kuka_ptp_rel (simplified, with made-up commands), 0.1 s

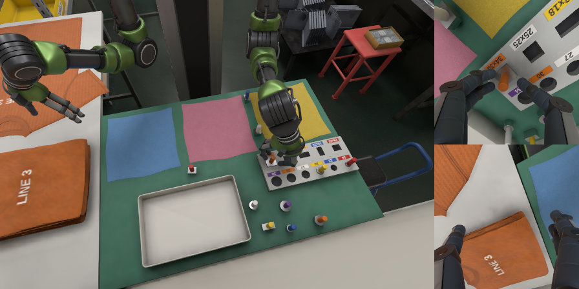R joints 46 -7 134 -36 -104 -133, 258 -498 149, 0 0 -100, 34 94 0, 126, tips 0 -75 146, 12 74 147, -12 74 147. L joints -15 6 103 -29 -88 -127, 524 151 55, -5 -6 -100, 73 68 -7, 33, tips 0 25 145, 12 -24 146, -12 -25 146. Torso joints 630. Base. Camera 758 -100 707, -45 11 -89, 23 97 0

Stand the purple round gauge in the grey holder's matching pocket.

L: PTP_REL {A1 -0.03, A2 0.13, A3 0.47, A4 0.00, A5 -0.54, A6 -0.27}
L: GRIP(32.3)
